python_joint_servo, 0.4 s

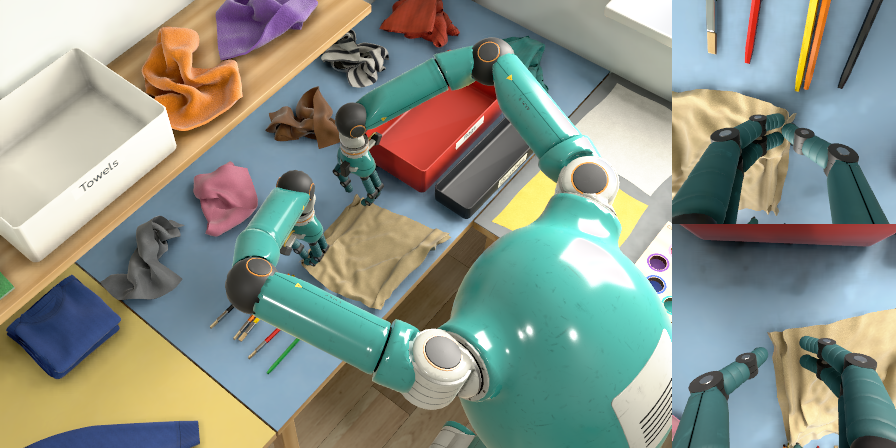R joints 122 53 -99 89 -75 72 54, 549 -122 44, -4 1 -100, -100 -7 4, 34, tips 0 -26 146, 12 25 147, -12 25 146. L joints 125 49 -101 93 -76 69 77, 528 77 44, -3 -1 -100, 98 20 -3, 0, tips 0 6 143, 12 -8 145, -12 -7 145. Torso joints 365. Base. Camera -223 768 1614, 39 -41 -82, -76 -65 -4
right.servo_j([2.135, 0.931, -1.734, 1.561, -1.316, 1.251, 0.950])
right.gripper.move(0.034)
right.move_thumb(0.000, -0.026, 0.146)
right.move_index(0.012, 0.025, 0.147)
right.move_middle(-0.012, 0.025, 0.146)
left.servo_j([2.180, 0.859, -1.759, 1.623, -1.324, 1.203, 1.349])
left.gripper.move(0.000)
left.move_thumb(0.000, 0.006, 0.143)
left.move_index(0.012, -0.008, 0.145)
left.move_middle(-0.012, -0.007, 0.145)
torso.move(0.365)
base.move(0.000, 0.000, 0.000)

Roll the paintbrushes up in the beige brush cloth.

right.servo_j([2.131, 0.934, -1.738, 1.589, -1.334, 1.233, 0.967])
right.gripper.move(0.035)
right.move_thumb(0.000, -0.027, 0.145)
right.move_index(0.012, 0.026, 0.147)
right.move_middle(-0.012, 0.026, 0.146)
left.gripper.move(0.001)
left.move_thumb(0.000, 0.003, 0.142)
left.move_index(0.012, -0.005, 0.144)
left.move_middle(-0.012, -0.005, 0.144)
